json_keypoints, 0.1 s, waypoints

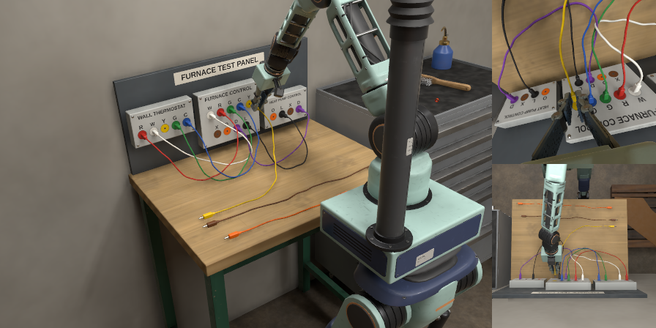R 696 -46 167, 57 1 -82, -1 100 0, 11. Base. Camera -622 742 785, 77 -42 -48, -51 -86 -6
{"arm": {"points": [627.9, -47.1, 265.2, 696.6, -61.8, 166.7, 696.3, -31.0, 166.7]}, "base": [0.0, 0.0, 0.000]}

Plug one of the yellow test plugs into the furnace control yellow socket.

{"arm": {"points": [644.0, -47.3, 265.1, 712.6, -56.7, 166.6, 712.5, -36.7, 166.7]}, "base": [0.4, 0.0, 0.000]}
